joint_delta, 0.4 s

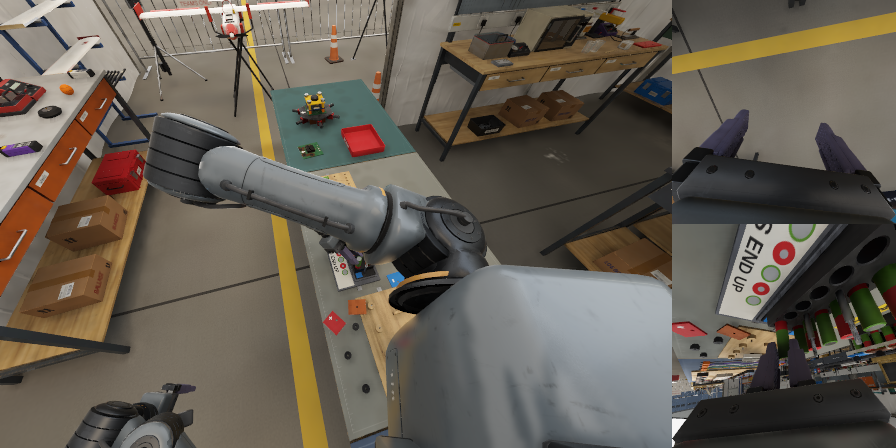R joints 109 4 135 126 39 37 -3, 130 -386 85, -64 31 -70, -44 -90 0, 17. L joints 28 -8 -29 79 22 -108 9, 534 30 20, 0 0 -100, 0 100 0, 94. Torso joints 443. Base. Head -85 55. Camera 166 -72 716, 5 -57 -82, -100 -8 0

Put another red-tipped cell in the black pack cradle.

R490508511491495491504483 L499500500499500501500500 T501 B500500500 E500500
